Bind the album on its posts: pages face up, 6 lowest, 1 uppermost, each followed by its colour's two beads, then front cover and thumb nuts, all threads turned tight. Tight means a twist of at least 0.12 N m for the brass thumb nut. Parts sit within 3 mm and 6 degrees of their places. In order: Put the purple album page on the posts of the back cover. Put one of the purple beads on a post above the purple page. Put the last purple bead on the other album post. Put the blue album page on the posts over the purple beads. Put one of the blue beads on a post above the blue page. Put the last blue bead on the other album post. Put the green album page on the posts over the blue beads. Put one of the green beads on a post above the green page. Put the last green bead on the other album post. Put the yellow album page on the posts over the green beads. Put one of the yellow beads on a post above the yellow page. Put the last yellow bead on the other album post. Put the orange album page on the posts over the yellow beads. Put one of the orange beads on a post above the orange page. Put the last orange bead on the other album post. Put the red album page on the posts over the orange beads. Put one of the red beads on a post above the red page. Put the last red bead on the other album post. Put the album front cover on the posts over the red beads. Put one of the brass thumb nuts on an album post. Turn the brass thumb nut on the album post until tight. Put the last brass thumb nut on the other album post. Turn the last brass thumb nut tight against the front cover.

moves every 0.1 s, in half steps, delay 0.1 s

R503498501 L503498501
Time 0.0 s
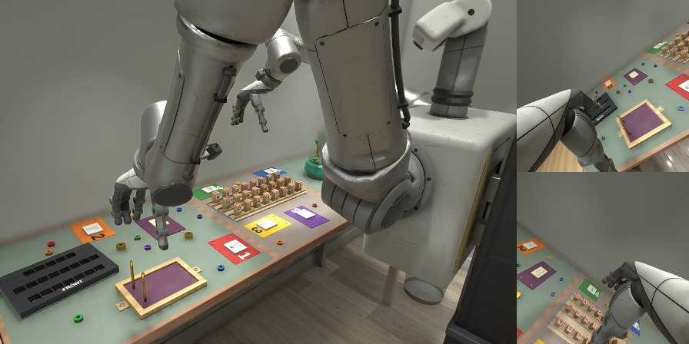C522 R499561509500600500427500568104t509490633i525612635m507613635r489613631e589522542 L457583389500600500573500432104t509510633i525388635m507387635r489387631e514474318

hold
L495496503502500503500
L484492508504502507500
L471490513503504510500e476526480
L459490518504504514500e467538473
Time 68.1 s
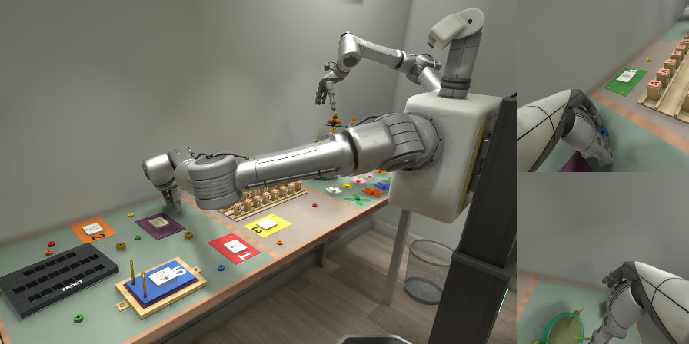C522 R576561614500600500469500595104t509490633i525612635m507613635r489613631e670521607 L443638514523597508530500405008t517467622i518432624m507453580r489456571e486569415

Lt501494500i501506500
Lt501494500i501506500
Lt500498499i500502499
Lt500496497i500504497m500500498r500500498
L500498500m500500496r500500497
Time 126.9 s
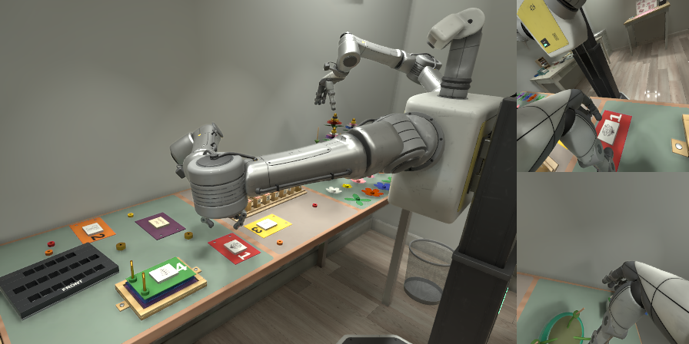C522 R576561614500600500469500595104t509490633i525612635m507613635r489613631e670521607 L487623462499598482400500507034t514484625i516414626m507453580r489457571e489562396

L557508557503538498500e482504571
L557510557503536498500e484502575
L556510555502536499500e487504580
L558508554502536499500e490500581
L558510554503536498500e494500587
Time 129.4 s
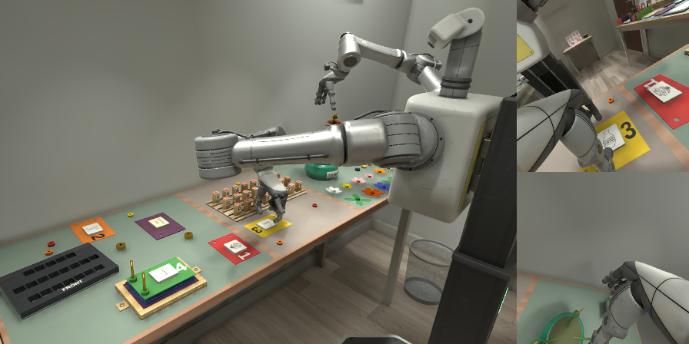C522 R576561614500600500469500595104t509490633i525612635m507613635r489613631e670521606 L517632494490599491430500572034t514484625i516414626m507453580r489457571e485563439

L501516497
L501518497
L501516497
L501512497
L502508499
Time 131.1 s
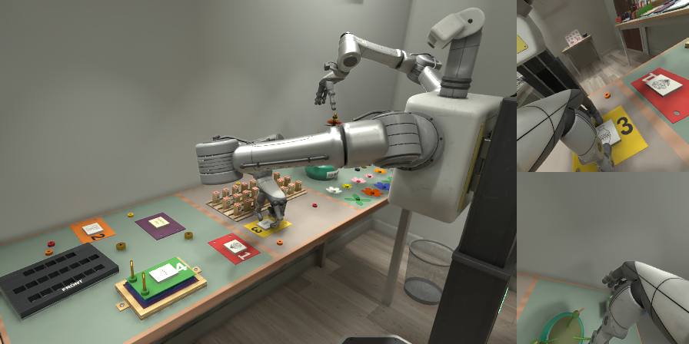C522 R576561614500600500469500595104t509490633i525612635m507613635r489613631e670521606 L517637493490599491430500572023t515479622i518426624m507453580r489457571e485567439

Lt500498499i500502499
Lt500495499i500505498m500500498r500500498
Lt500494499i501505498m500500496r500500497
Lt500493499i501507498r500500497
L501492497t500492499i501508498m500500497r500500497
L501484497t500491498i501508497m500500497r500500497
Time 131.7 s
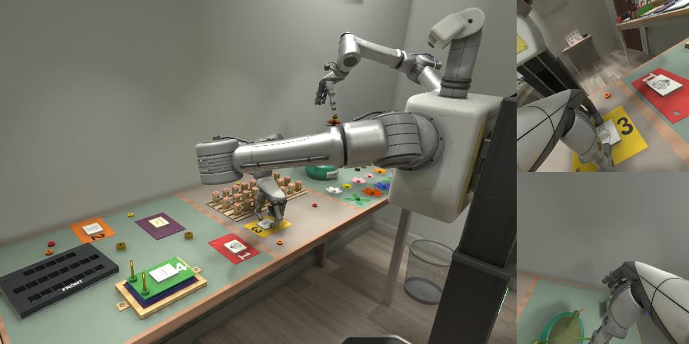C522 R576561614500600500469500595104t509490633i525612635m507613635r489613631e670521607 L517637493490599491430500572023t515479622i517426624m507453577r490457568e485567439

L502482499t501490498i502509497m500500497r500500497
L502484499499496503500t501489498i502510497m500500497r500500497
L498486497499492503500t501489498m500500497r500499497
L496486493500488500500
L491482489499478498500t501490498i501510496m500500497r500499498
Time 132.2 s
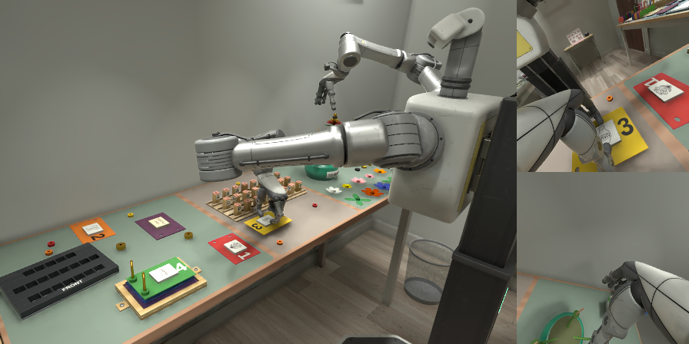C522 R576561614500600500469500595104t509490633i525612635m507613635r489613631e670521607 L517634493489599490428499570022t515478623i518426624m507453572r490456564e485564438

L484478481500470500500
L480478475500466500500t501490498m500499498r500499498
L478482471500464500500
L476484468502462499500
L473486467500462500500t501490498m500499499r499499499
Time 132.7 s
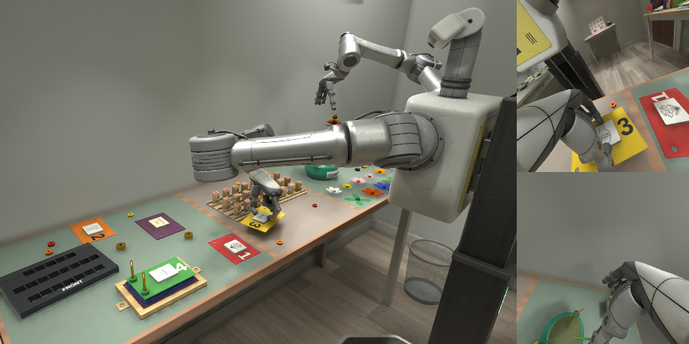C522 R576561614500600500469500595104t509490633i525612635m507613635r489613631e670521606 L513629489492599488414500551023t515478623i518426624m507452569r489455561e483560427

L474488469500462500500
L474490469500460500500e504476444
L473490467500460500500
L473490467500462500500
L475492466500462500500
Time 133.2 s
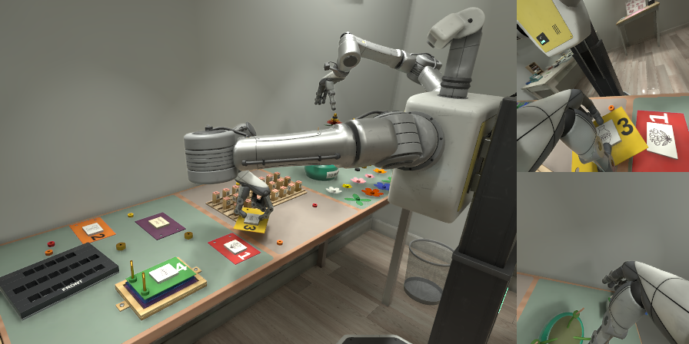C522 R576561614500600500469500595104t509490633i525612635m507613635r489613631e670521607 L505626480498599486401500512023t515478623i518426624m507451568r488454560e484554410

L475492466500462500500
L476490468500462500500
L474490469500462500500
L475492466500462500500
L475492466501462502500
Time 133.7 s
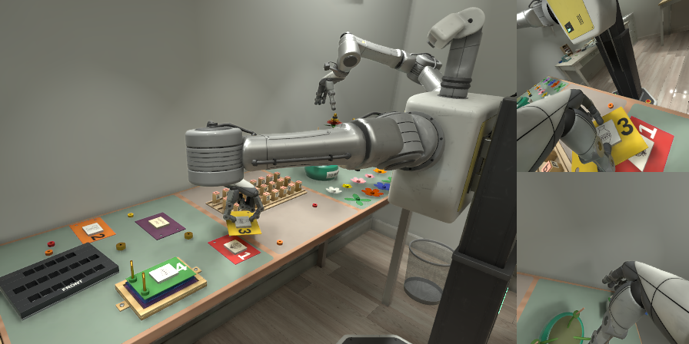C522 R576561614500600500469500595104t509490633i525612635m507613635r489613631e670521607 L498623471503599486403500475023t515478623i518426624m507451568r488454560e488548395

L476490468501462502500
L476490468500462500500
L475492466500462500500
L473490467500462500500
L476490468500462500500
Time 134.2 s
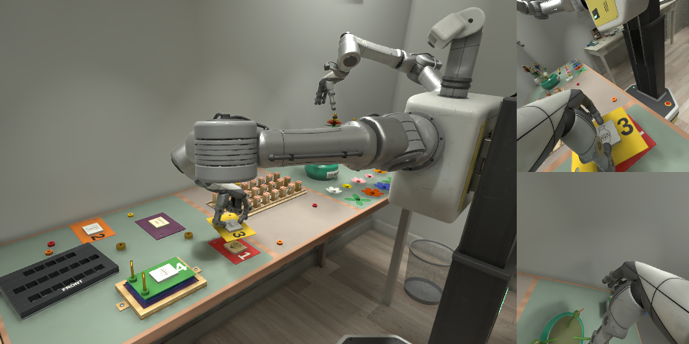C522 R576561614500600500469500595104t509490633i525612635m507613635r489613631e670521607 L491621462508599488419499442023t515478623i518426624m507451568r488454560e495541381

L476490468500462500500
L476492468501462502500
L476490468501462502500
L475490466500462500500
L476490468500462500500
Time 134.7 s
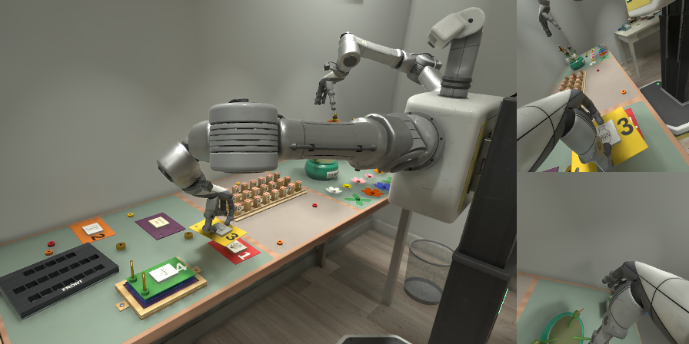C522 R576561614500600500469500595104t509490633i525612635m507613635r489613631e670521607 L484619453511599491445499416023t515478623i518426624m507451568r488454560e502532371

L476492468500462500500
L476490468500462500500
L475490466501462502500
L475490466501462502500
L478490467500462500500
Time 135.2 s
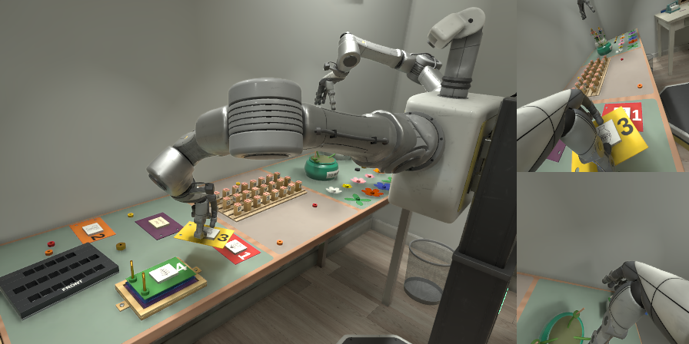C522 R576561614500600500469500595104t509490633i525612635m507613635r489613631e670521607 L476617444514599497479500402023t515478623i518426624m507451568r488454560e510524365

L478490467500462500500
L476492468500462500500
L476490468500462500500
L478490467498462501500
L478492467498462501500
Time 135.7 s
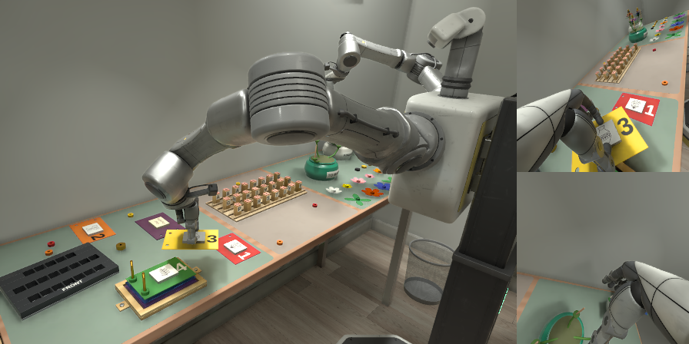C522 R576561614500600500469500595104t509490633i525612635m507613635r489613631e670521607 L469615436515599502516500401023t515478623i518426624m507451568r488454560e516517361

L478490467501462502500
L478490467501462502500
L476492468500462500500e516488493
L477492469498464501500
L481494472498466501500
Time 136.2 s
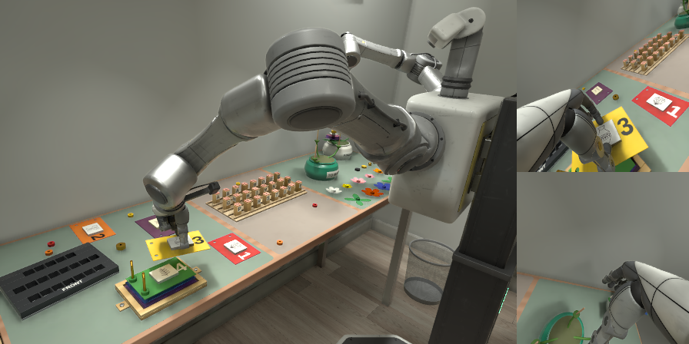C522 R576561614500600500469500595104t509490633i525612635m507613635r489613631e670521607 L462613427514599507550499414023t515478623i518426624m507451568r488454560e522511359

L485496474500472500500
L490498483501480502500
L493498488499488503500
L498498492498494501500
L500500496
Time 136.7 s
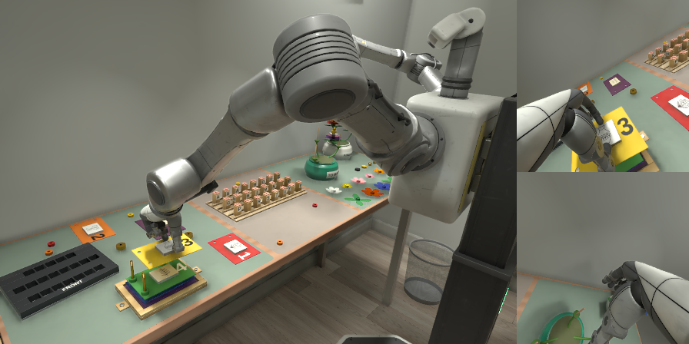C522 R576561614500600500469500595104t509490633i525612635m507613635r489613631e669521607 L458613422511599510569499427023t515478623i518426624m507451568r488454560e524507359

hold
hold
hold
L503498498
hold
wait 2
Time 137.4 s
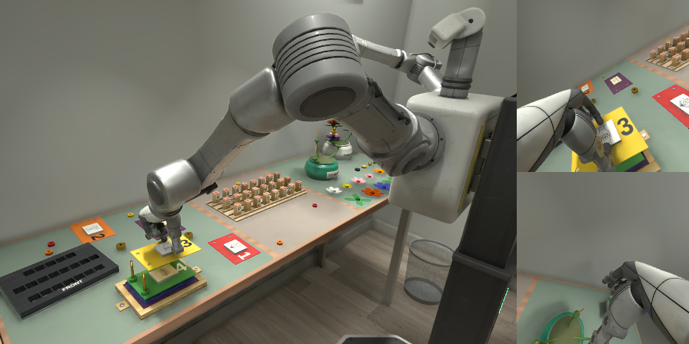C522 R576561614500600500469500595104t509490633i525612635m507613635r489613631e669521607 L458613421511599509569499428023t515478623i518426624m507451568r488454560e524507360

hold
hold
L503496501
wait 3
L497500495502498499500
L492502491503496501500
L489502490503496501500
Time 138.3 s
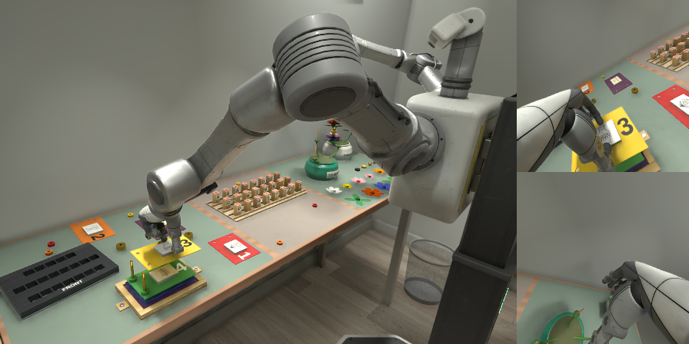C522 R576561614500600500469500595104t509490633i525612635m507613635r489613631e669521607 L457613421512599510570499428023t515478623i518426624m507451568r488454560e524507359

L491502489
L495502491
L497502495
L501502497
L502502499
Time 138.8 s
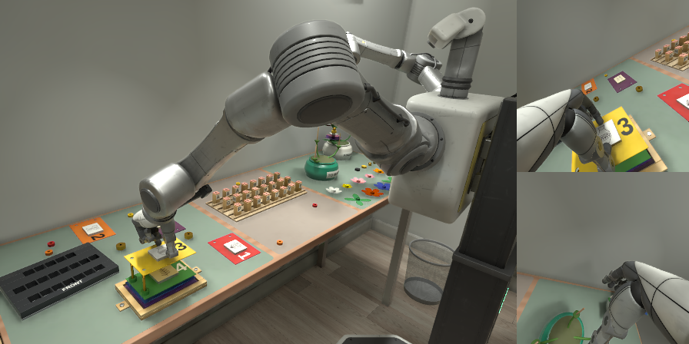C522 R576561614500600500469500595104t509490633i525612635m507613635r489613631e670521607 L455615419511599511571500430023t515478623i518426624m507451568r488454560e523509359

L502504499
L502502499
L503502498
L503504498
L502504499
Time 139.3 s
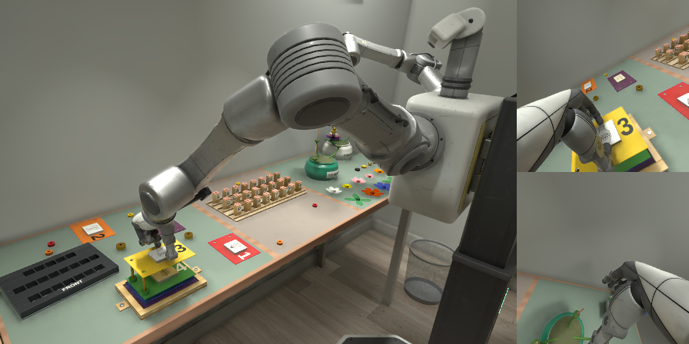C522 R576561614500600500469500595104t509490633i525612635m507613635r489613631e670521607 L455616419511599511571500430023t515478623i518426624m507451568r488454560e523510359

L502502499
hold
hold
hold
L502504499503498501500
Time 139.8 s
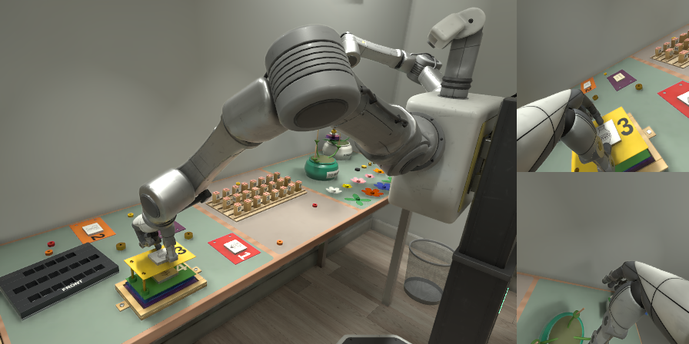C522 R576561614500600500469500595104t509490633i525612635m507613635r489613631e669521607 L455617419511599511571500430023t515478623i518426624m507451568r488454560e522510359

L502512499
L502518499
L503522498
L503524498503500501500
L502524499
